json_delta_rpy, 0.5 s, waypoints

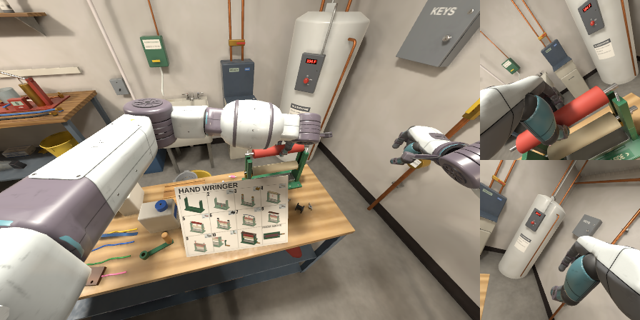R 655 -467 355, 45 -12 -88, 86 -23 47, 23, tips 22 28 153, 22 89 155, 9 54 92. L 732 -75 260, 15 9 -98, -92 -36 -17, 39, tips 22 -29 153, 34 -88 155, 9 -88 155. Base. Camera 143 12 728, 71 12 -69, 16 -99 0

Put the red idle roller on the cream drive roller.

{"right": {"position": {"x": -0.7, "y": 0.8, "z": 0.5}, "grip": 0.20, "thumb": {"thumb_x": -0.2, "thumb_y": 0.2, "thumb_z": 0.0}, "index": {"index_x": 0.2, "index_y": -0.1, "index_z": 0.0}, "middle": {"middle_x": 0.0, "middle_y": 0.5, "middle_z": -0.3}}, "left": {"position": {"x": 0.3, "y": 1.0, "z": -8.4}, "rotation": {"roll": -0.6, "pitch": -0.3, "yaw": -0.3}, "grip": 0.20, "thumb": {"thumb_x": 2.2, "thumb_y": -34.7, "thumb_z": -11.3}, "index": {"index_x": -1.8, "index_y": 18.1, "index_z": -4.8}, "middle": {"middle_x": -0.5, "middle_y": 16.7, "middle_z": -6.0}}, "base": {"forward": -0.8, "left": 0.5, "turn_left": 0.0}}
